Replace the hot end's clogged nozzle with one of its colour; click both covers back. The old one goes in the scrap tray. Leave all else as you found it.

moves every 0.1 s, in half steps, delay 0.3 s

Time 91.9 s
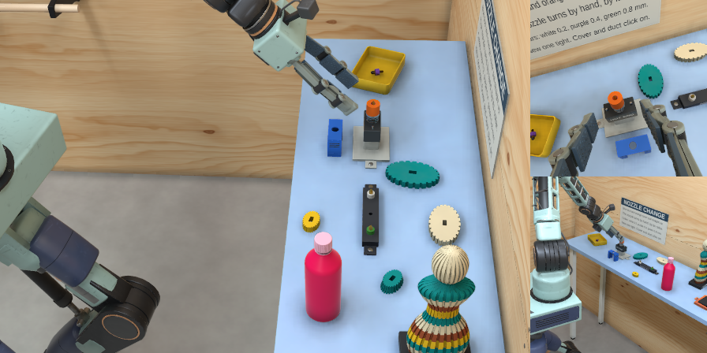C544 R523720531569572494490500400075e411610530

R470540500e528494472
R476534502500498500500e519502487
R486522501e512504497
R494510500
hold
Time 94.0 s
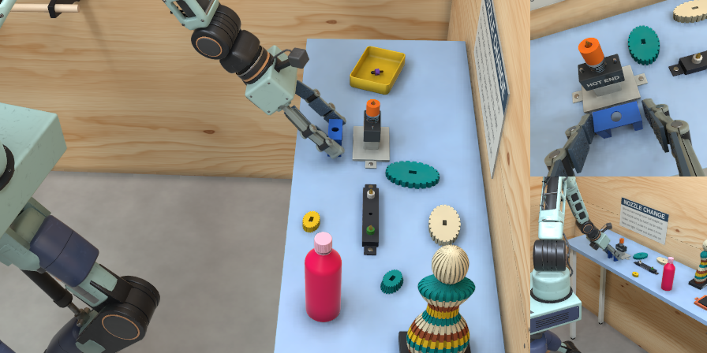C544 R521742530568573493489500401061e427617527

R500500500500500500490
R500500500500500500490
hold
hold
hold
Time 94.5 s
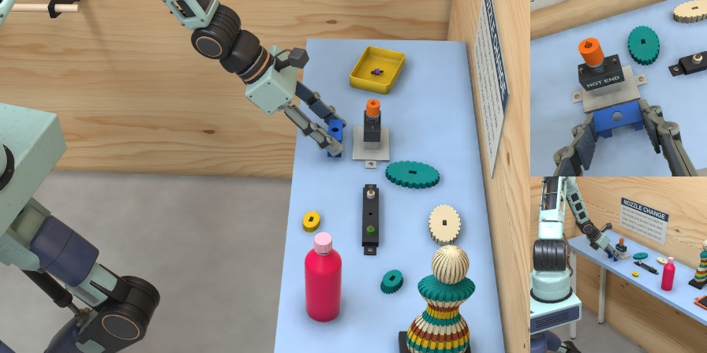C544 R521742530568573493489500401054e427617527

hold
R500482500
R500460500
R500432498e445472514
R500416496498500500500e419478536
R504416496e407504569
R510422503
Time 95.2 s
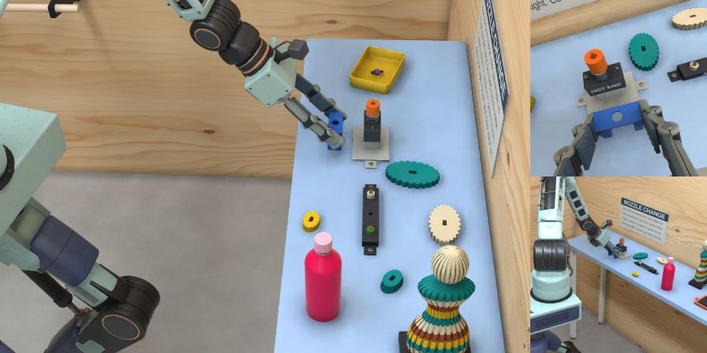C544 R521734530568573493489500401053e421613528

R518430503
R550446502
R578474498
R570514497
R542540499500498498500
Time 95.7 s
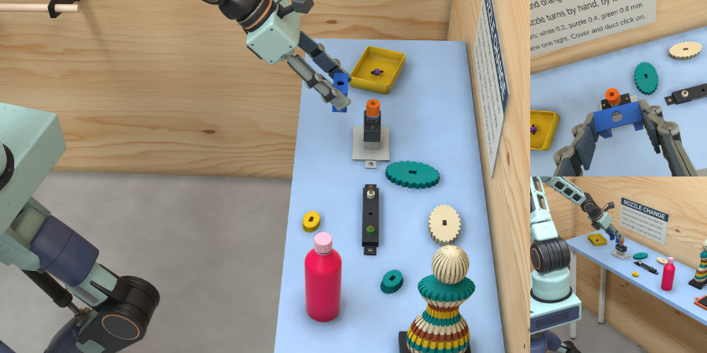C544 R526714530568573493490500401053e403619545

R518548499
R506542500
R498524500
hold
hold
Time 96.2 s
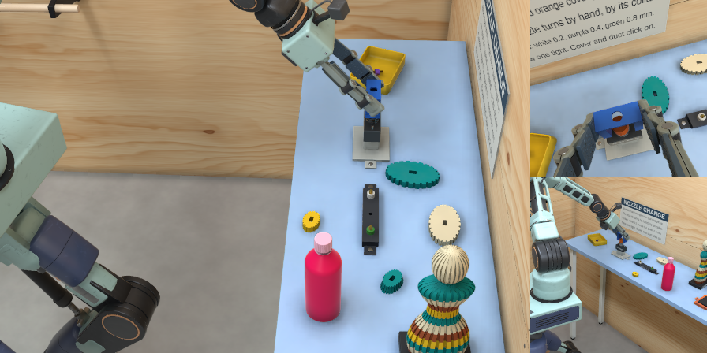C544 R537722530568573493490499400053e415626545

hold
R504510502
R504520504502502502500
R504524504
R500520502
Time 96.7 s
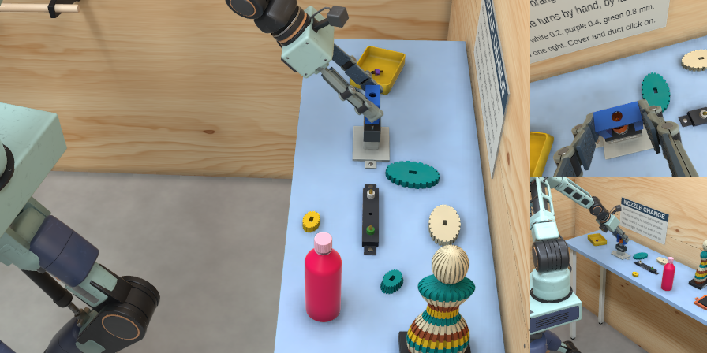C544 R537724530568573493490500400053e416626544

R500512500
hold
hold
R500512500
R500516500
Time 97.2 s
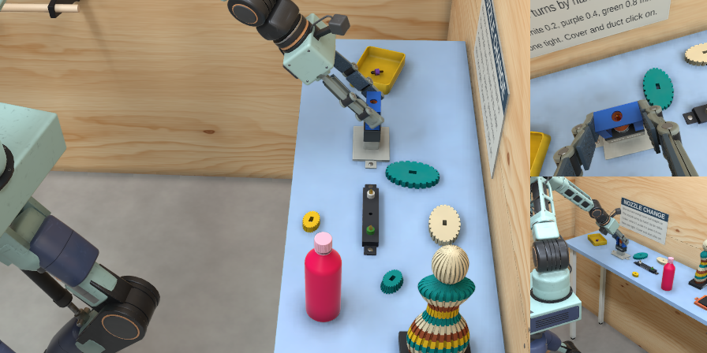C544 R537727531568573493490500401053e418627544

R498522500
R498528500
R498534500
R498536500
R498538500
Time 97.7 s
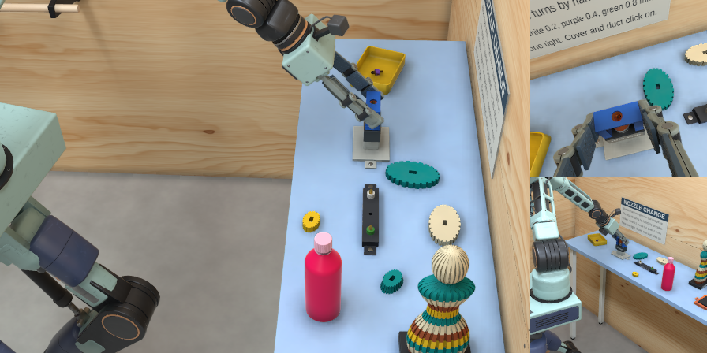C544 R537727531569572493490500401053e419626543

hold
hold
R500528500
R500518500
R500508498
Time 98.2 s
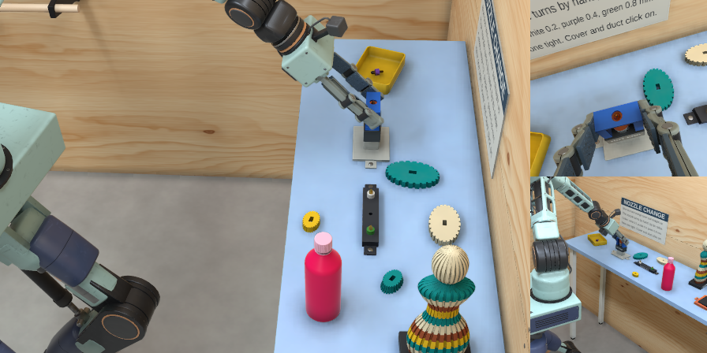C544 R537727530569572493490501401054e420625541

R500500498
R500498498
hold
hold
R500500498500500500519
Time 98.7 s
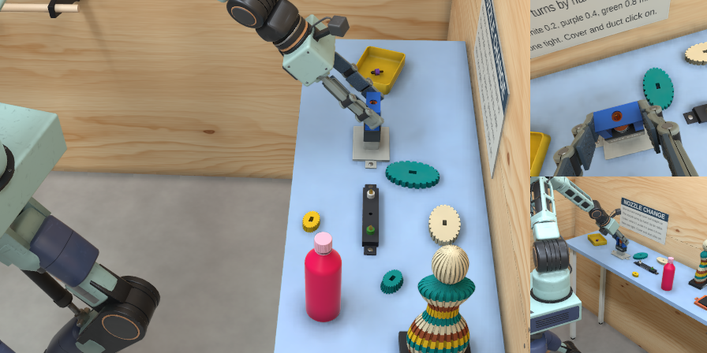C544 R537727531568573493490501401053e418626543

R500498500500500500521
R492488499
R480476503498500500517
R466450502
R456432505500502500504
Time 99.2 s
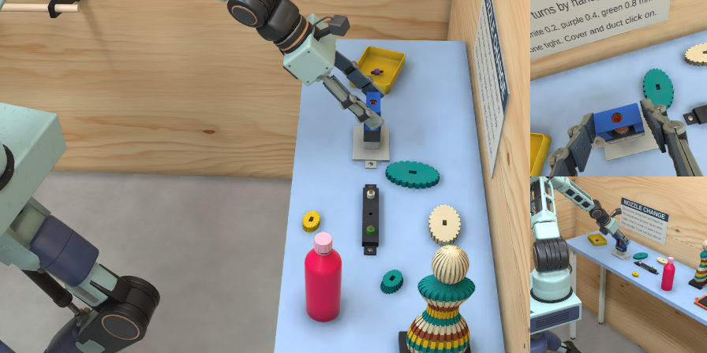C544 R537726531568573494490501401075e417625543

R452424502
R452426502
R462442501
R476462502
R490484501
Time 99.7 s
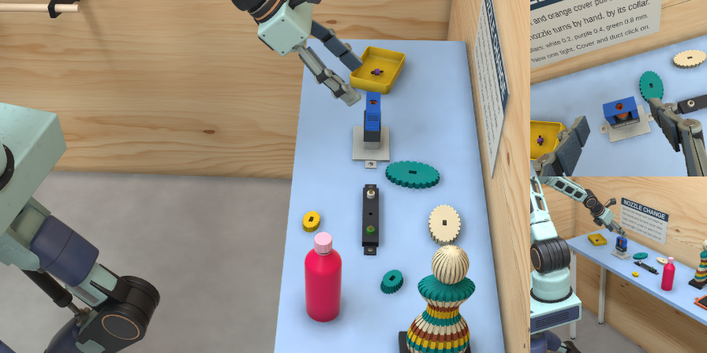C544 R525709532569572493489501401084e399619546

R496496500
hold
hold
hold
hold
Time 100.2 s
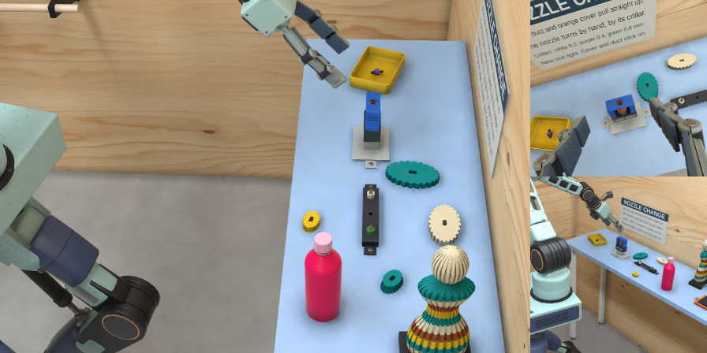C544 R522704532568573493489501401084e394619547

hold
hold
hold
hold
hold
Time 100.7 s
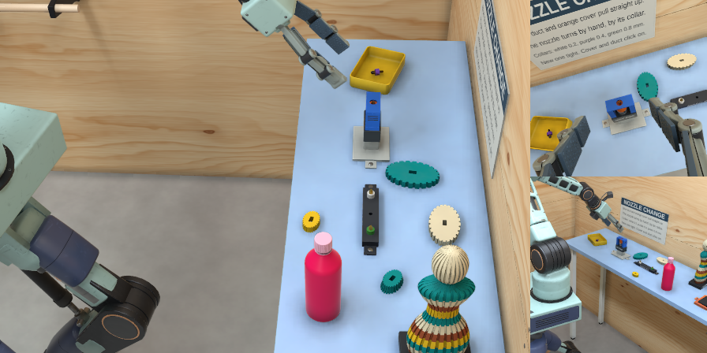C544 R522704532568573493489501401084e394619547

hold
hold
hold
hold
hold
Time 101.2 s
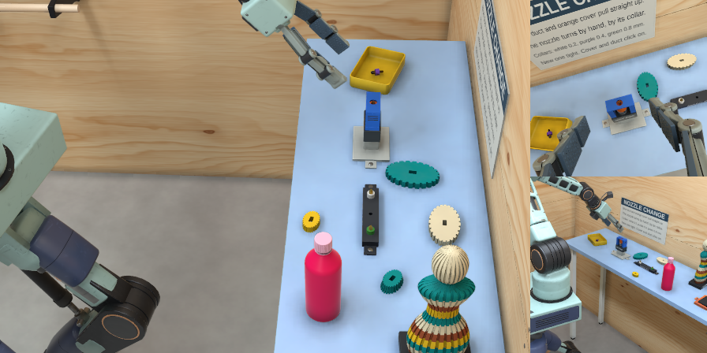C544 R522704532568573493489501401084e394619547

done
